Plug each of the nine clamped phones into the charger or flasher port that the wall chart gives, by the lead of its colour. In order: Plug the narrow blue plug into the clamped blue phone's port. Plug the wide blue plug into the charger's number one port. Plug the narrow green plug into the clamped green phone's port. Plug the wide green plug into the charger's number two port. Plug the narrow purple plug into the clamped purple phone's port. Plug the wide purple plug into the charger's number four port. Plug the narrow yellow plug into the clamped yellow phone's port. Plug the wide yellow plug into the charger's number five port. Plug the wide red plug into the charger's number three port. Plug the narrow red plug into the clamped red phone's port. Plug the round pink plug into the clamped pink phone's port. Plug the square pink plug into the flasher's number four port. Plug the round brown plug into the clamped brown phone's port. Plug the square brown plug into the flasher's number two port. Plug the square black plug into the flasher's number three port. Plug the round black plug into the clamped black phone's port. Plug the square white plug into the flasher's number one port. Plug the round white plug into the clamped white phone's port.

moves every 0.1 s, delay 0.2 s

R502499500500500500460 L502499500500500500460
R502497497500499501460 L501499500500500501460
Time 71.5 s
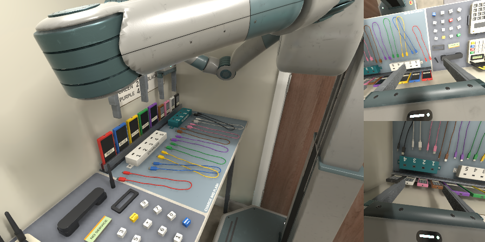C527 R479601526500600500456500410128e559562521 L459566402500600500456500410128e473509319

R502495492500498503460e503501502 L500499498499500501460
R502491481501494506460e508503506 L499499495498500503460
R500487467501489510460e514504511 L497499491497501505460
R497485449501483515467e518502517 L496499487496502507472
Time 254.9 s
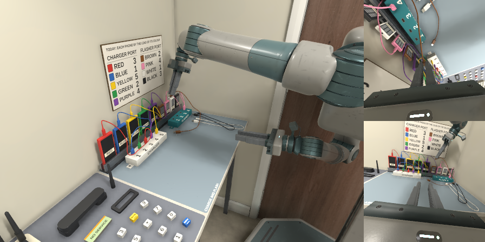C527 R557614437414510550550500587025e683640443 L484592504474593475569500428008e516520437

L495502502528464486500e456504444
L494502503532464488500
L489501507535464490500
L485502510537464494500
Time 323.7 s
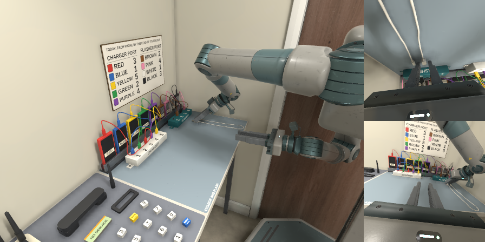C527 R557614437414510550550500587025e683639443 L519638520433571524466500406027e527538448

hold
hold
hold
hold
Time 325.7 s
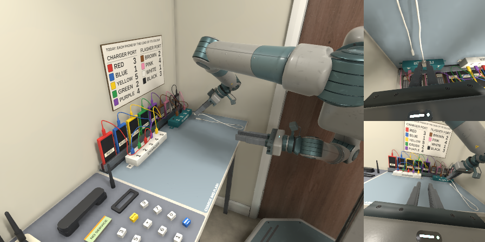C527 R557614437414510550550500587025e683639443 L519624519435574517475500403014e525529446

L515420483502459478500
L516418482504458478500
L517418482507458478500
L518418482509458479500
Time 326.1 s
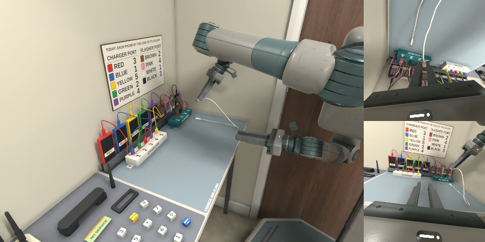C527 R557614437414510550550500587025e683639443 L523601515451587493515501401014e524518444

L518418482511458480500
L518418482513458481500
L518418483515458483500
L519418483517458485500
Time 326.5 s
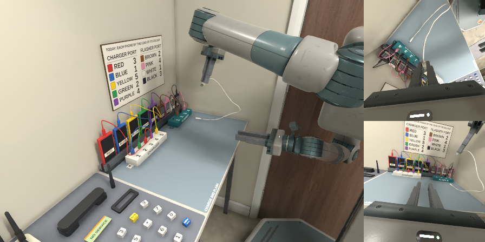C527 R557614437414510550550500587025e683639443 L528575509477596486557501418014e520507437

L520418484519458487500e479460454
L520418484520458489500
L521418485521458492500
L521419485522458494500
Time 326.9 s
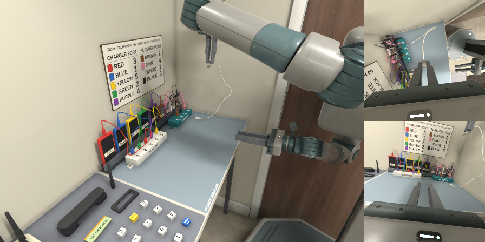C527 R557614437414510550550500587025e683639443 L534549504498600499588501452014e513495424

L521419487523458497500
L521419487523458500500
L520422489522460502500
L519429490519464504500e527448472
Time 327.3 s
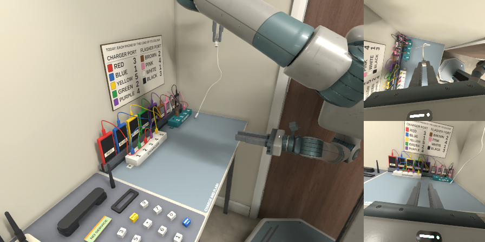C527 R557614437414510550550500587025e683639443 L540524500500597523600501497014e510480409

L516442492515471504500e528456479
L511458495511479504500
L507473497507486503500
hold
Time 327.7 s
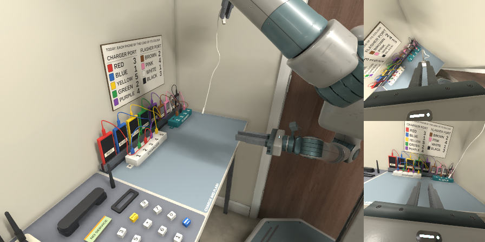C527 R557614437414510550550500587025e683639443 L546501497483590541593500538014e518464399

hold
L501498499
hold
hold
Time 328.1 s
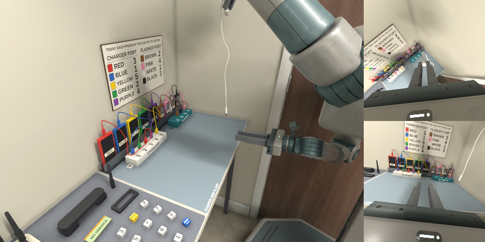C527 R557614437414510550550500587025e683639443 L547494496476587543587500549014e522459397

hold
hold
L500500496501499500500
L498502492501498500500
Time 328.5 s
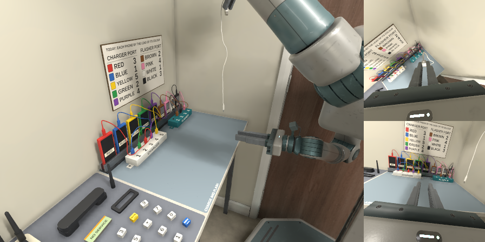C527 R557614437414510550550500587025e683639443 L547494496476587543587500549014e522458397

L495505485502496501500
L491507478502494501500
L488510470502493502500
L486512466502491502500
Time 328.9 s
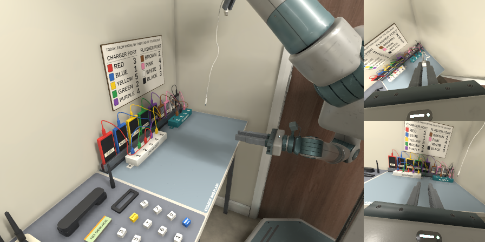C527 R557614437414510550550500587025e683639443 L546495494475586544586500550014e521459395

L486513465502491502500
L486512467503491502500
L487511469502492502500
L487511470502492502500
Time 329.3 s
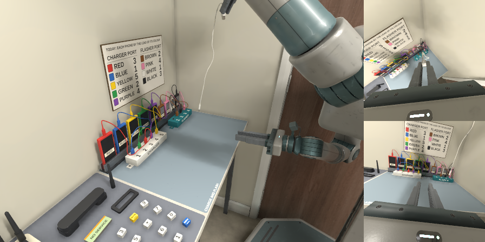C527 R557614437414510550550500587025e683639443 L542498485469584544582500558014e517459386

L486514468502492502500
L486519466503491503500e491504471
L486526466503491503500
L488532470502492502500
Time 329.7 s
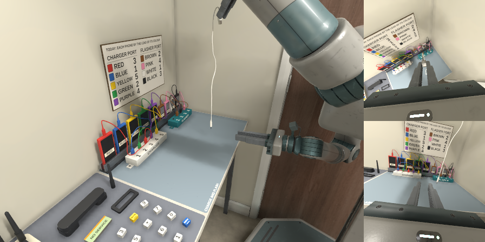C527 R557614437414510550550500587025e683639443 L537502475463582543576500565014e514460378

L491534477501494501500
L495532485500496501500
L498524492
L501516497
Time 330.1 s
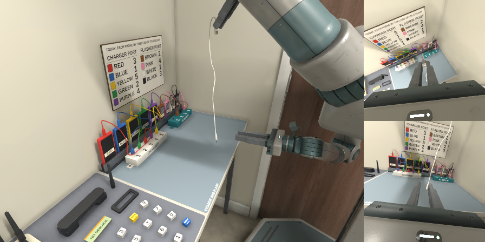C527 R557614437414510550550500587025e683639443 L533512465457580543570499571014e510463370

L502509499
L502505500
L502504500
L501504500
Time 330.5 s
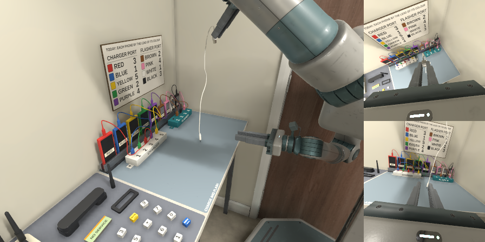C527 R557614437414510550550500587025e683639443 L532519463456580541569500573014e509465369

L500507502501499500500
L497512505501498500500
L492523511501495501500e497506514
L485535518501493501500e496511523
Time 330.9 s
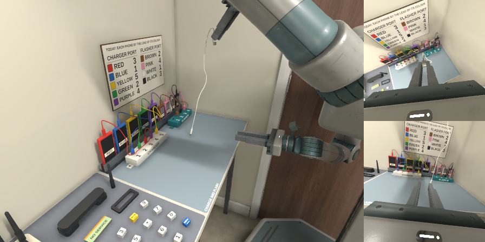C527 R557614437414510550550500587025e683639443 L532520463456580541569500573014e508466370

L477548526501490502500e494517534
L471558532501488502500e491525543
L468565536502486503500e491531550
L466568537502486503500e492535552
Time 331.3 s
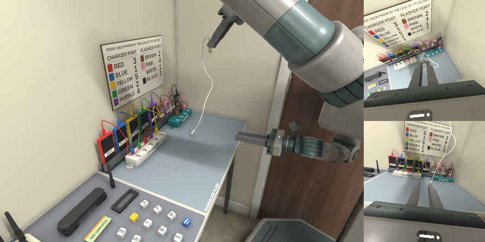C527 R557614437414510550550500587025e683639443 L527530468453579539564500577014e507469376

L466568538502486503500e494539553
L466568538502486503500e495542552
L466569538502486503500e498545552
L466569538502486504500e500548551
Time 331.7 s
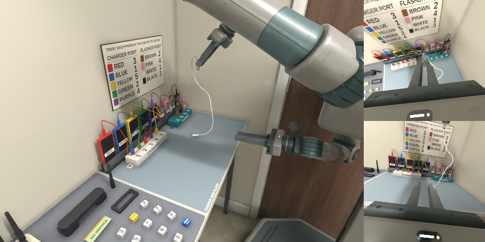C527 R557614437414510550550500587025e683639443 L516551479446578532551500586014e504479392

L465569538502486504500e503550550
L465569538502485504500e506552549
L465569538502485504500e509555548
L465569537502486504500e512557546
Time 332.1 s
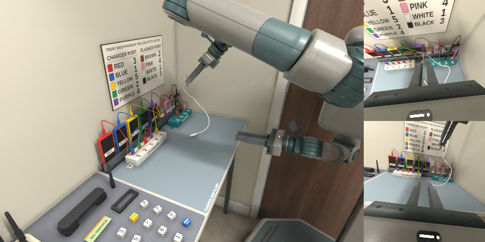C527 R557614437414510550550500587025e683639443 L505573491439575524537501593014e503493408

L467570536502490504500e513558541
L470572535502496503500e512558533
L477574530502508502500e505555519
L484572525501518502500
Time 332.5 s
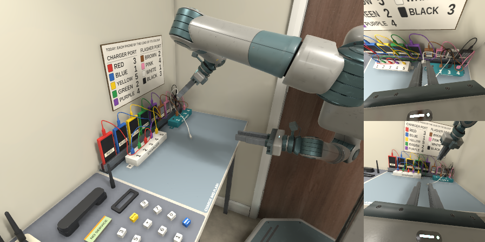C527 R557614437414510550550500587025e683639443 L493596503433573514521501598014e507511423

L492558516501522501500
L497541509501520501500
L500522504501514500500
hold
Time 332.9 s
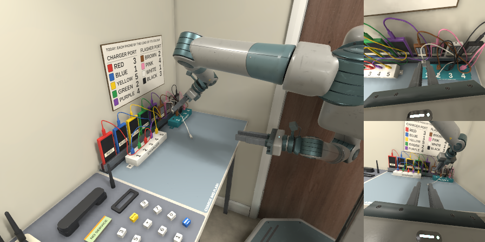C527 R557614437414510550550500587025e683639443 L487619512434571523533501594014e507527428

hold
hold
hold
hold
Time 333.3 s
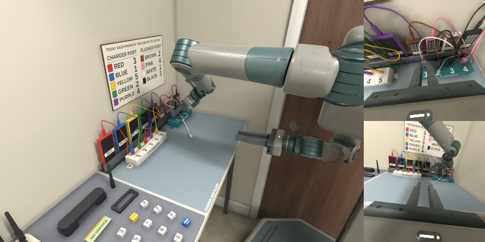C527 R557614437414510550550500587025e683639443 L486624513437571531544500590014e505530425

hold
L500498501
hold
hold
hold
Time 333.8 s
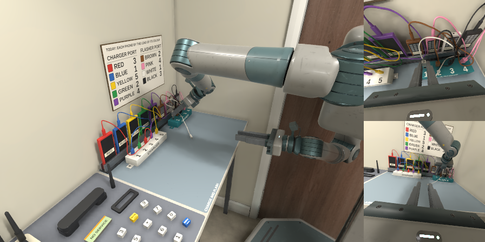C527 R557614437414510550550500587025e683639443 L486624513437571531544500590014e505530425

hold
L501500499
L501502499500499501500
L502503499500499502500
L502504499
L502504499
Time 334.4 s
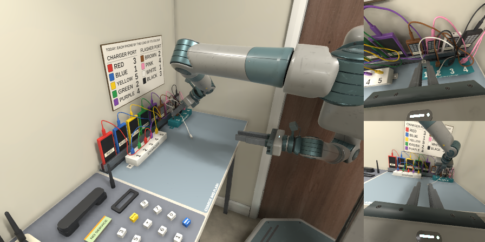C527 R557614437414510550550500587025e683639443 L486625513437571531544500590014e505530425

L501504499
L501505499
L501506500
hold
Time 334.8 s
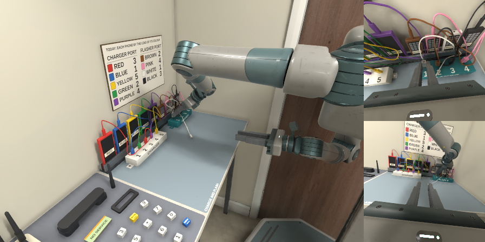C527 R557614437414510550550500587025e683639443 L486626513436570530543501590014e506532426

hold
hold
L501501499
L501502499
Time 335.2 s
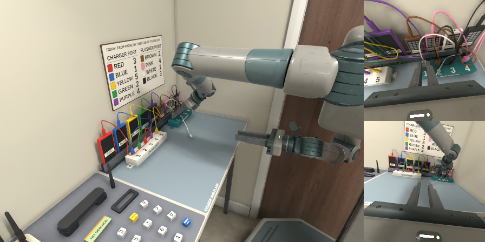C527 R557614437414510550550500587025e683639443 L486627513435570531543501590014e506533426

L501503499500500499500
L501506499
L501509499499500498500
L500511500
L501511500499500498500e502505502
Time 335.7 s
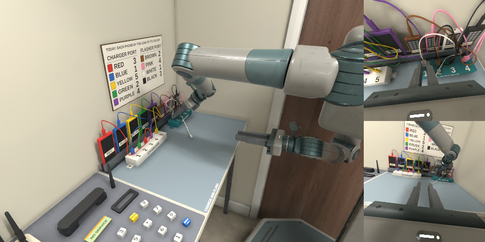C527 R557614437414510550550500587025e683639443 L486628513435570531543500590014e506533426

L500511499499500497500e501504501
hold
L501507499499500498500
L501506499499500501500
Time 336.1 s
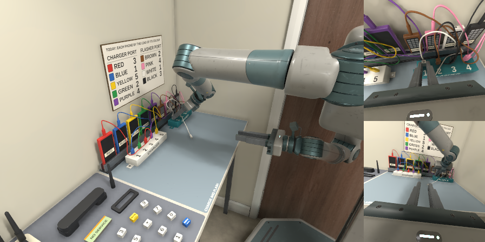C527 R557614437414510550550500587025e683639443 L486630513436571531543500590014e506535426

L501504499
L501502499
L501502499500500499500
hold
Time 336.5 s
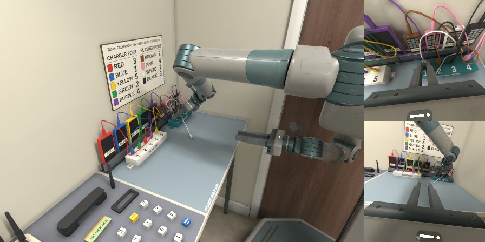C527 R557614437414510550550500587025e683639443 L486630513435570531543501590014e507535427

hold
hold
L501499499
L501497499
hold
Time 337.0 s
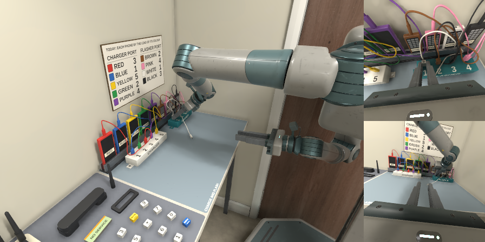C527 R557614437414510550550500587025e683639443 L486630513435570531543500590014e506535426

hold
L501497499500500501500
hold
hold
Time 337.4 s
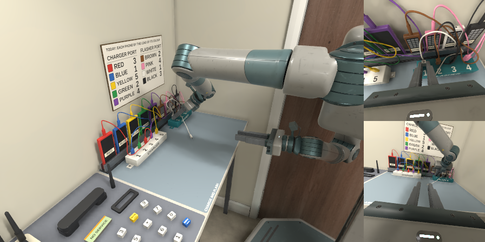C527 R557614437414510550550500587025e683639443 L486630513436570531543500590014e506534426

hold
L501497499500500500513
hold
hold
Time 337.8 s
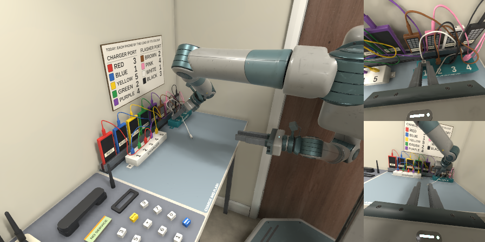C527 R557614437414510550550500587025e683639443 L486630513436570531543500590015e506534426

hold
L502498500
L505496498
L511490495
L517484491
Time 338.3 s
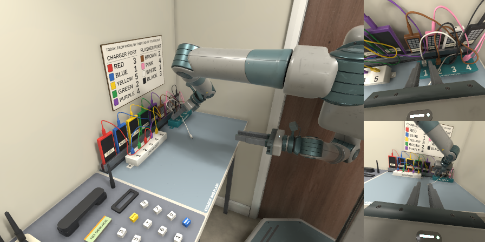C527 R557614437414510550550500587025e683639443 L487629513436570531543500590027e506534426

Re498500501 L522477489e499482499
L523472488
L521467488498502498500
L517461487497505495500
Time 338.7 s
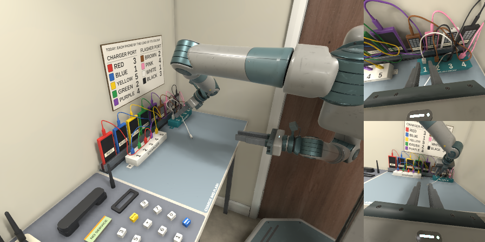C527 R557614437414510550550500587025e683639443 L492624511436570531543500590027e506531425

L513464483493510490500
L513473478489515484500e481465463
L514484472484520478500e480469458
L516491468481524475500e481474457
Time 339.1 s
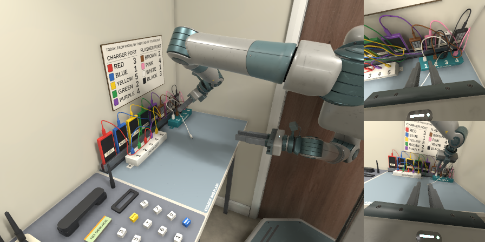C527 R557614437414510550550500587025e683639443 L497613506442575532549501587027e503521421

L516494467478526474500
L517494467476527475500
L517496467473528476500
L517497467471528478500
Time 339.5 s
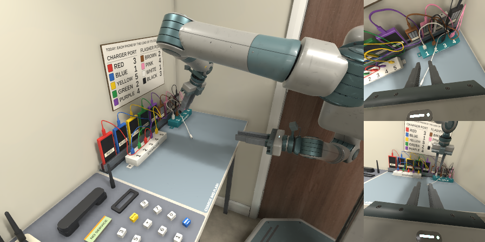C527 R557614437414510550550500587025e683639443 L501611496471592525570502572027e497512408

L517505468471528480500
L517516469471526483500
L515529473474522486500
L512539479479517491500
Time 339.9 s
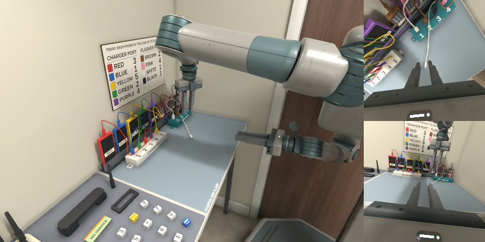C527 R557614437414510550550500587025e683639443 L506611486498600500588502547027e496513406

L508540486486512495500
L505534492492507498500
L502522496
L501511498
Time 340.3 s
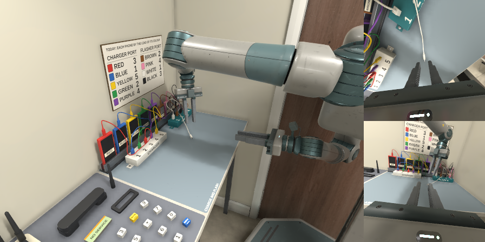C527 R557614437414510550550500587025e683639443 L509623480507597477596500529027e500523416

L501504499
L501501500500500500500
hold
L501499500
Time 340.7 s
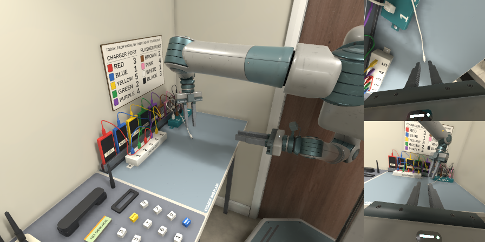C527 R557614437414510550550500587025e683639443 L509627479507597475596500528027e501527418

L501499500500500500495
L501501499497500499500
L501504498493500498500
L501510497486500496500
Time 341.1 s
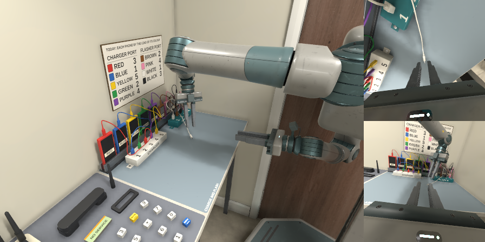C527 R557614437414510550550500587025e683639443 L509627479507597475596500528022e501528418

L502515497480501495500
L502518497477501495500
L503518497478501495500
L504516497484501496500
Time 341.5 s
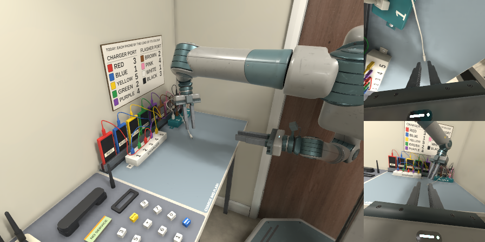C527 R557614437414510550550500587025e683639443 L509631478511591461596500527022e505533425

L504513498
L502513498496500499500
L501512498
L500510499499500501500
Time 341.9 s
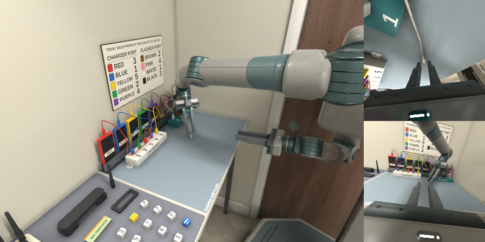C527 R557614437414510550550500587025e683639443 L510636478516582446596499527022e518546438

L501507500
L501504500
hold
hold
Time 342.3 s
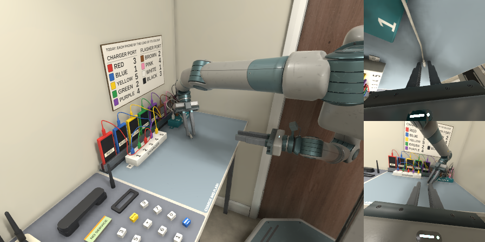C527 R557614437414510550550500587025e683639443 L510639478515582445596500527022e520550440

hold
hold
hold
L501499499500500500478
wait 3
